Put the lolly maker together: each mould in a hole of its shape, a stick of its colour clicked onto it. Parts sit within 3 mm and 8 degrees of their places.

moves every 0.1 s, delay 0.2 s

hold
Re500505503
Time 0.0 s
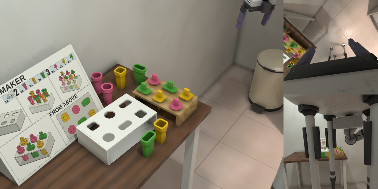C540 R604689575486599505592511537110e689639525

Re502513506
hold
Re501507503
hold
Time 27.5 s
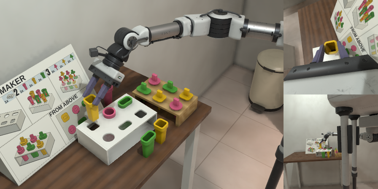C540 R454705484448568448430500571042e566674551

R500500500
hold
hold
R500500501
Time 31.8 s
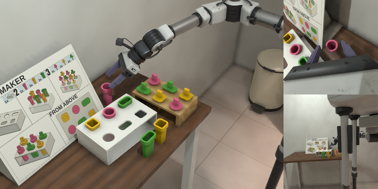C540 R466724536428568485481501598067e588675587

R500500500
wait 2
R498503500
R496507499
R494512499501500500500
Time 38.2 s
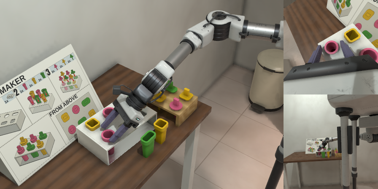C540 R470725470434568467455500589060e568674557

R539491501500486499500
R543496500500483499500
R544500500501482499500
R543505500501482500500e516500526
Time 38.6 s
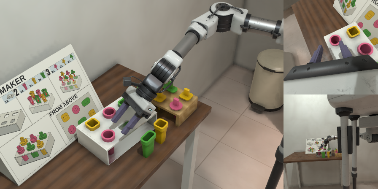C540 R485720471442569456440500580053e574671568

R541509500500484499500e514502521
R530511500500489499500e511505516
R518511501500493499500
R508505500
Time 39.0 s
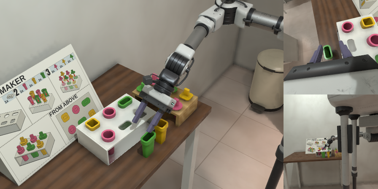C540 R501723471453569445424500565053e580672577

R503503500
hold
hold
hold
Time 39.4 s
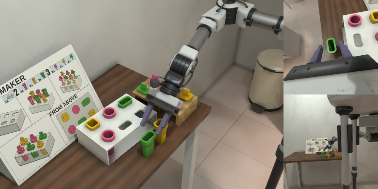C540 R503724471455569444422501563053e581672579

R499503498
R498507496
R497513494
R496516494500500501493
R497514495
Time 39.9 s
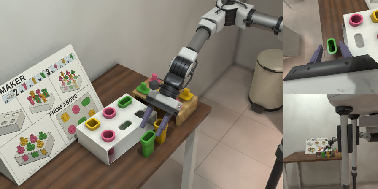C540 R503727469455569444422501563053e580674577

R498509496
hold
R499501500
R500500500499500500473
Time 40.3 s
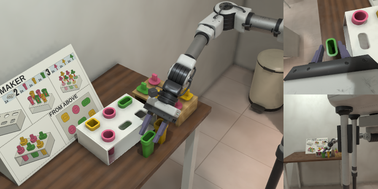C540 R502731468455569444422500562046e579677575

R500500500
hold
hold
hold
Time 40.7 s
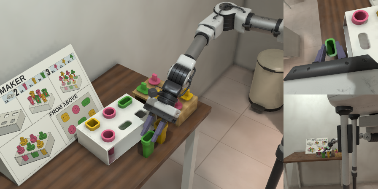C540 R501731468455569443422500562032e579677575

hold
R500495500
R500487500
R498476502
R495467504501501500500
R491460506501503500500
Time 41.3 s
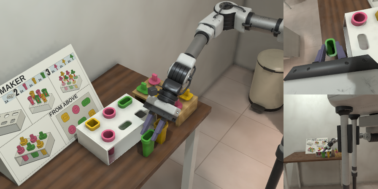C540 R501727468455569443422501562032e579674576

R487457509500504500500
R479463516500504500500
R471472523500504500500
R468485524500503500500
